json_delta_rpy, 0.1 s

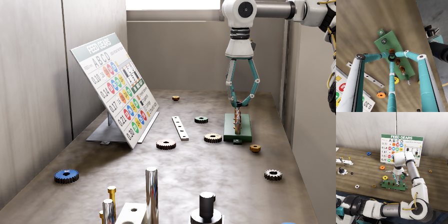R 406 -375 970, 0 0 -100, -50 86 0, 21, tips 0 -16 199, 15 9 199, -15 9 199. Base. Camera 429 957 1324, 14 -95 -28, -99 -15 -1

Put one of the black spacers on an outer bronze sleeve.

{"arm": {"position": {"x": 0.1, "y": -0.2, "z": -4.4}, "grip": 0.04}}
